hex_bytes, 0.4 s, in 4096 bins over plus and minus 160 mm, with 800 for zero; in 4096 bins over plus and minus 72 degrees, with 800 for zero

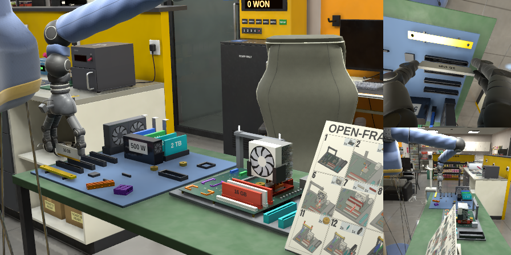R -424 491 1832, 0 100 1, -77 -1 64, 123, tips 0 -76 176, 15 65 179, -15 74 177. Base. Camera 577, -1 24 97, 100 4 0

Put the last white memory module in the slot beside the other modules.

8046717D18008008004DC8007E17F98008097FD80081A800800800800
